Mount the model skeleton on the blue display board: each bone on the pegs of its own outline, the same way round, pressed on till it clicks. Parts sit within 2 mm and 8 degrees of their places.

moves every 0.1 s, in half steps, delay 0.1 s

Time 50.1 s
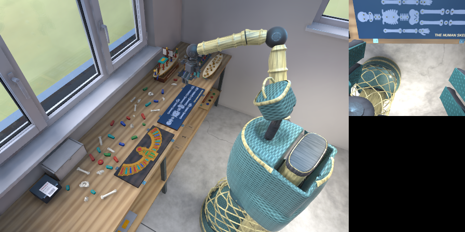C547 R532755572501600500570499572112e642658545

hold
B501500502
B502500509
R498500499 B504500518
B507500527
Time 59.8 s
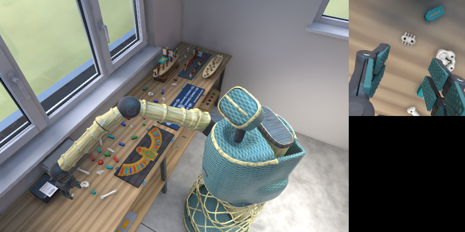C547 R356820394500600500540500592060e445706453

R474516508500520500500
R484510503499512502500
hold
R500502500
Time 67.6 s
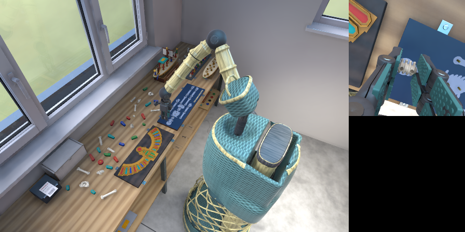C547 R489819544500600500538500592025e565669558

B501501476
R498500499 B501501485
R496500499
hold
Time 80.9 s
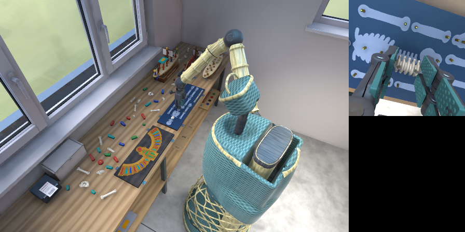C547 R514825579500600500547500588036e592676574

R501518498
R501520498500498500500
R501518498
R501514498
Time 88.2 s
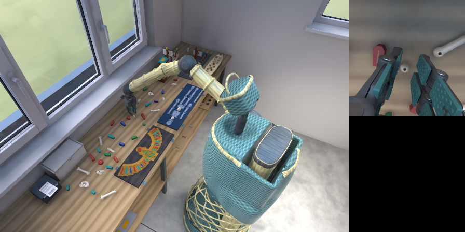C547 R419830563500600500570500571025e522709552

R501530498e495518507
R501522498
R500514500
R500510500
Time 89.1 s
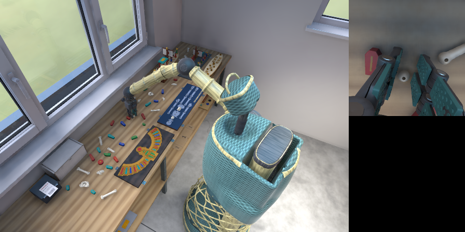C547 R420836563500600500570500571025e521714553

hold
hold
R499504497
R499492497499500502496
R499476497
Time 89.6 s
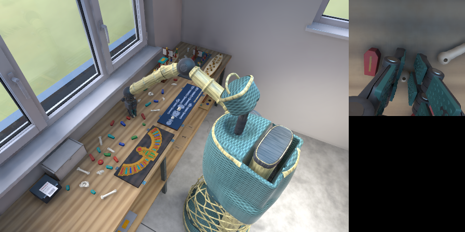C547 R420837563501600500570499571016e521714553

R500452500500500500500
R500440500
R500460500
hold
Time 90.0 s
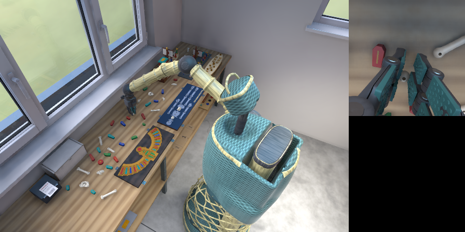C547 R419828563500600500570500571015e523709552

R500500500
hold
hold
hold
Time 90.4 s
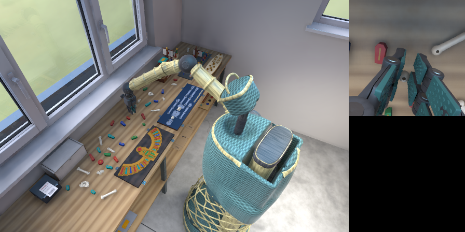C547 R420826563500600500570500571015e523708552

R513488507500506500500
R530474517500512500500e528470512
R555462530500520500500e546454521
R575466539500526500500e558444523
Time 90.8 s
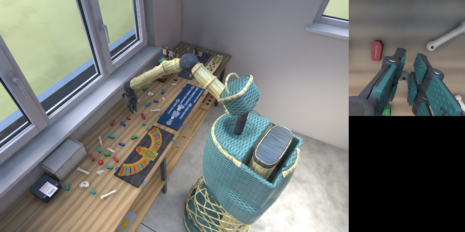C547 R423824565500600500573500568015e526705553

R589478549500530500500e563446525
R596492553498532499500
R598500554499532497500
R598500554499532497500
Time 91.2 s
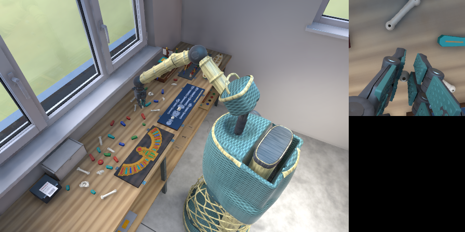C547 R441819575499600500586501551015e539693558

R598500552501530498500e560464521
R598498552501530498500e562466522
R599500554500532500500
R597500556500532500500
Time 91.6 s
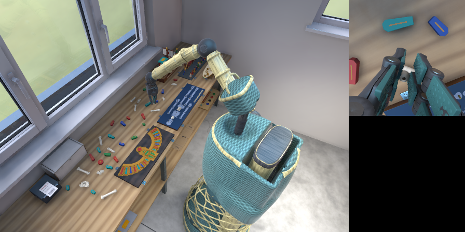C547 R463819586500600500596500529015e553685563

R598500554501530498500
R598498554501530498500e557478514
R598498554501532498500e560480515
R598500554499532497500
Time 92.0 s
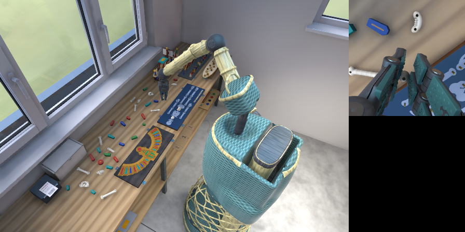C547 R484819598499600500600501506015e566678566

R596500553500530500500
R596500553500530500500
R593498550501530498500e552488510
R587498548501528498500
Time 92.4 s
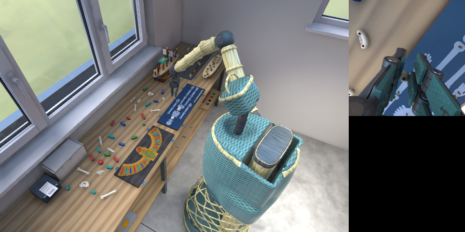C547 R506819610499600500598501482015e579675568

R576500542501524498500
R568500537501522498500
R559504532501520498500
R548510526500516500500
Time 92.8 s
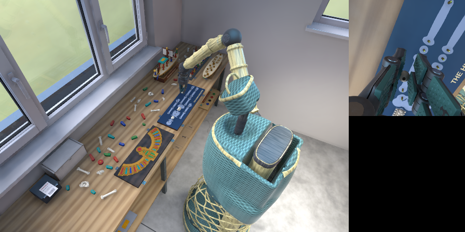C547 R523819619500600500593500463015e589673570

R534518518500514500500
R519524511501512498500
R507524505e494512511
R502516501500502500500e499510510
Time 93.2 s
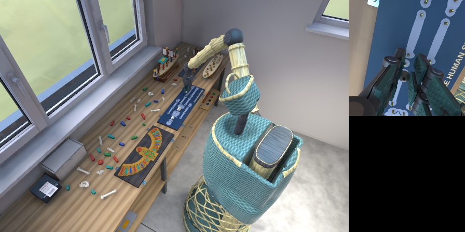C547 R531823623500600500588500453015e590674572

R502508501e499504504
Re499502502
hold
hold
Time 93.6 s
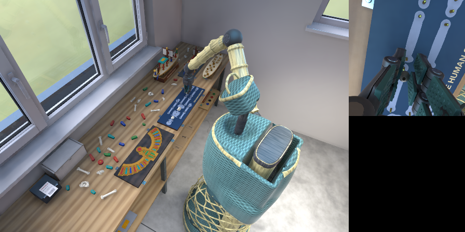C547 R531825624500600500588500452015e590675573

hold
hold
R499508497
R497518497
R498522499
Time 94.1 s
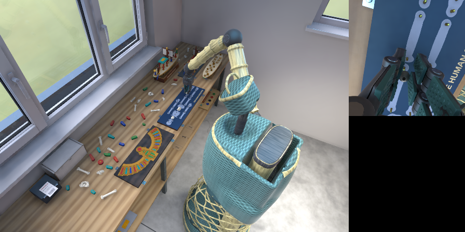C547 R531826624500600500588500452015e590676573

R500518500
R501512498
R501510498
R498508499
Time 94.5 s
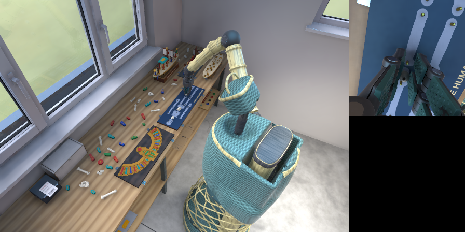C547 R531830624500600500588500452015e588678575

R498506499
R500506500
R500506500
hold
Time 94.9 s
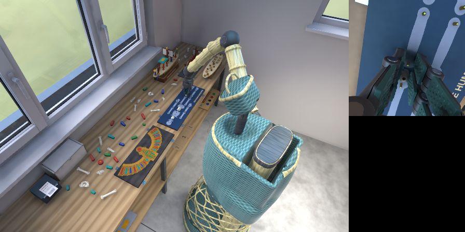C547 R531832623500600500588500452015e587679575

hold
hold
R500500500500500500510
R500500500500500500506
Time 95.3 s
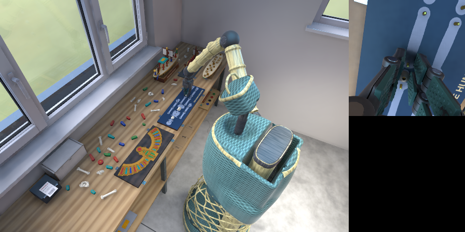C547 R531832623500600500588500452015e587679575

hold
hold
R501488498
R501468498
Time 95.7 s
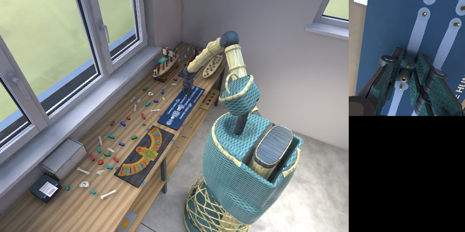C547 R531832624500600500588500452022e587679575

R501464498e517482487
R499478497e513490494
R499494497e504496499
Re500498500
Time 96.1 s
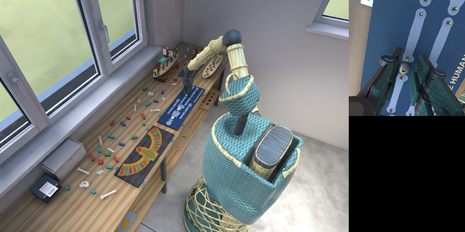C547 R531827623500600500588500452022e590676573

hold
R500498500500500500478
hold
hold
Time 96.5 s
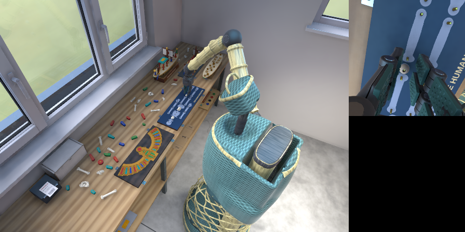C547 R531826623500600500588500452015e590676573

hold
R501506498
R501518498
R500528500
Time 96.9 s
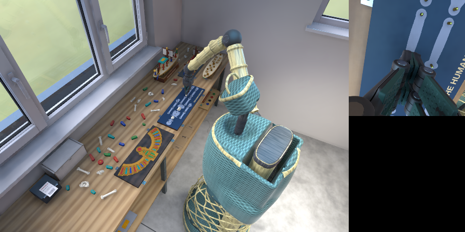C547 R531828623500600500588500452000e589676574

R500534500
R498534499
R500544500
R500550500
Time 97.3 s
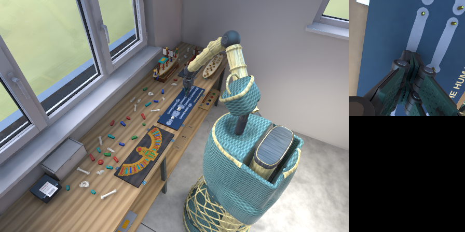C547 R531830623499600500588500453000e588679575

hold
hold
R500516500e486500493
R498484499503502497500e497480480
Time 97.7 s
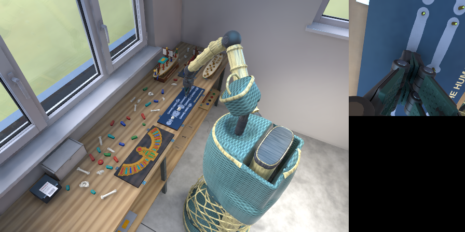C547 R531830623499600499588501453000e589679576

R487458495503512497500e491470471
R472440490503522499540e482466466
R450450486500530500540
R429468485500536500540
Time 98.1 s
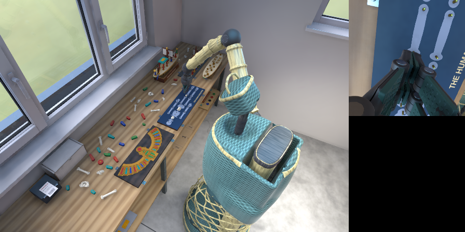C547 R527822622500600501582500443006e587674571

R419486484498538499540
R416494481500538500520
R414498478500538500500
R414500480500538500500e428516470
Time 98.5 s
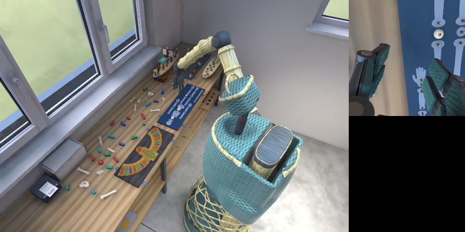C547 R509819619501600500562500422060e572673563

R414500480499538502500
R418500481499536502500
R428506483500532500500
R441514486502528501500
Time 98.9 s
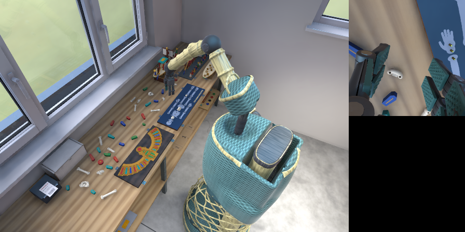C547 R491819615501600500538499408060e556677557

R461518490501518503500
R476514496499510502500
R490508499
hold
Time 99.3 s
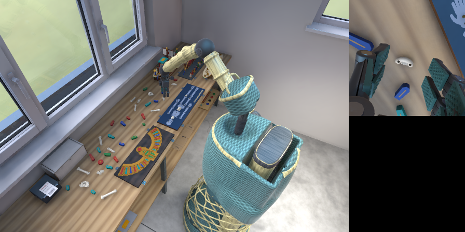C547 R483822613500600500527500404060e547681553

hold
R500498500
R500502500
R500512500
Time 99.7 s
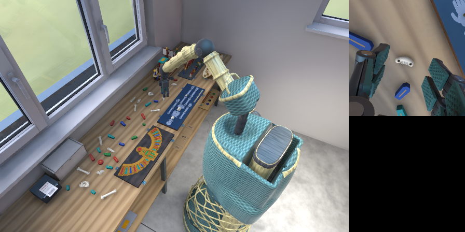C547 R483823613500600500527500404060e546681553

R500522500500500500493
R500532500
R501538498500500500489
R501540498
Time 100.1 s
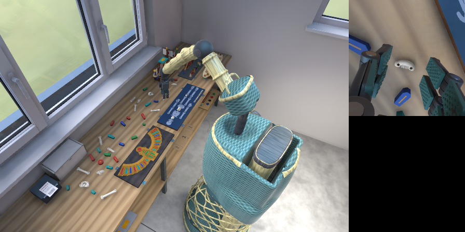C547 R483828613500600500527500404050e545684554

R500536500e491520514
R500530500e494516511
R501524498e495514509
R500514500e496510505
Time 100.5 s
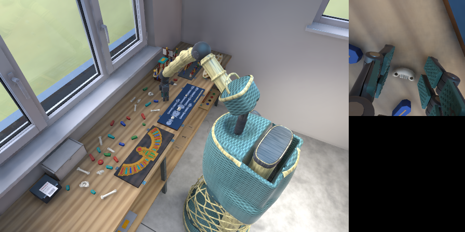C547 R483836613500600500527500404047e542688557

R500508500e499504502
Re499504502
R500506500500500500490
R500506500500500500490
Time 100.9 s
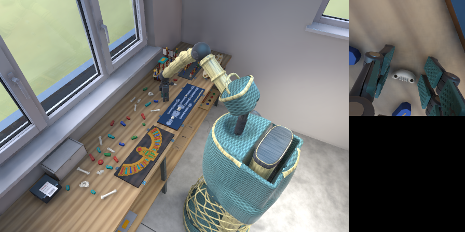C547 R483836613500600500527500404047e542690557

R500506500500500500490
hold
hold
R500508500499500502496
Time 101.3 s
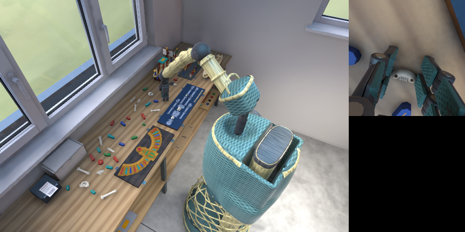C547 R483836613501600500527500404037e542690557

hold
hold
R501506498
R501494498
R501478498
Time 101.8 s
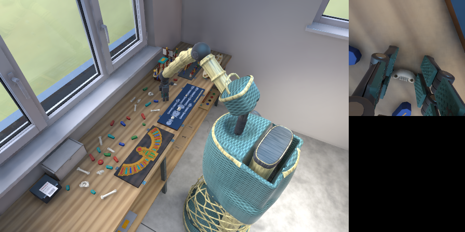C547 R483836613500600500527500404036e542690557

R500452500
R500440500
R501460498
R500486500
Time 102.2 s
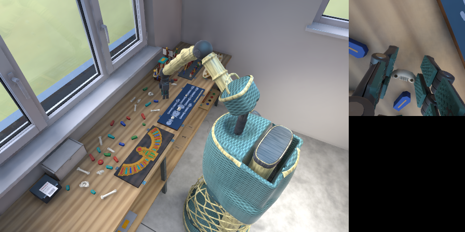C547 R483828613500600500527500404036e545684555

hold
hold
R503486484503494499500e508486494
R508474467503486499500e518470485
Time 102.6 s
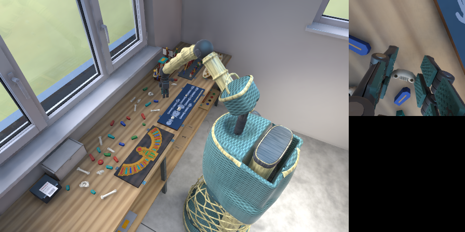C547 R483826613500600500527500404036e545683554

R514464441500476500500e525456473
R520466420500468500500e530448464
R523478404500464500500
R527492395498464499500
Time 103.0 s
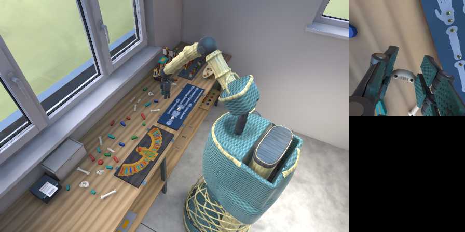C547 R486820602500600501542501409036e550675549

R527498393498464499500
R527500393500464500500
R525500399500466500500e518468468
R523498406498468499500e518474474
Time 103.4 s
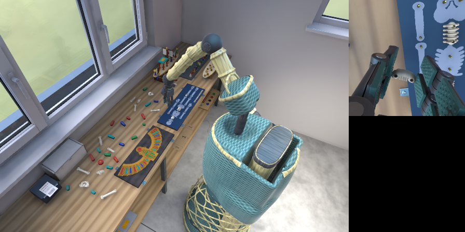C547 R492819579500600501566501424036e554665540

R521500418498472499500e513478475
R520502426499474497500e508482477
R516504436498478499500
R514510448498480499500
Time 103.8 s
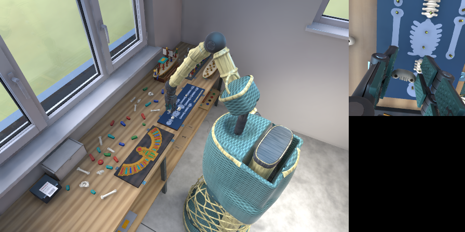C547 R497819560500600501581501441036e557660533

R510520465500482500500
R503526480500486500500
R501524490
R501518498
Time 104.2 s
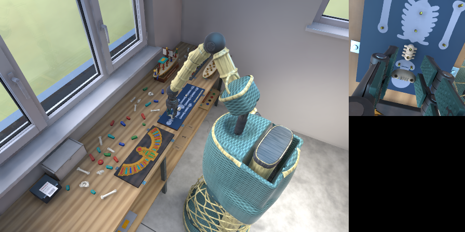C547 R499823552500600501588501452036e555660531

R500508500
hold
hold
hold
